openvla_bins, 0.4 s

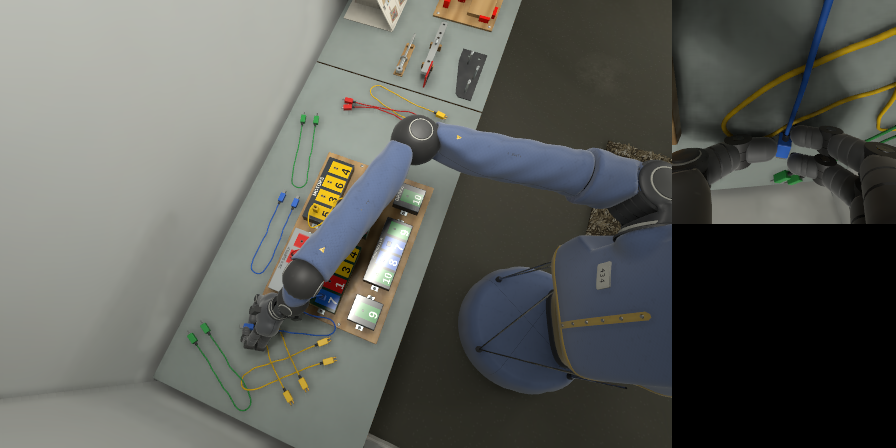R -241 290 1123, -54 43 73, -2 86 -52, 11, tips 0 -18 159, 15 16 160, -15 14 160. Base. Camera 2005, -5 -32 -95

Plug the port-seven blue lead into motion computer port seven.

128 128 128 128 128 128 12 128 126 128 128 124 128 128 124 128 128 128 128
